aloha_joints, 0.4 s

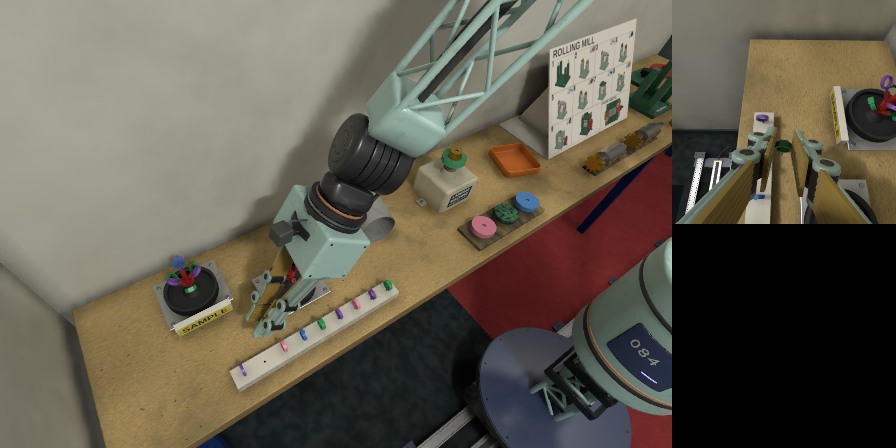R joints 37 40 111 85 19 -110, 789 -430 108, 54 0 -84, -11 -99 -7, 21. Torso joints 146. Camera 865 -146 718, -38 -50 -78, -84 54 5
[0.640, 0.699, 1.938, 1.492, 0.328, -1.920, 0.12, 0.146]

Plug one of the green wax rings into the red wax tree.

[0.643, 0.700, 1.854, 0.891, 0.332, -1.250, 0.12, 0.146]
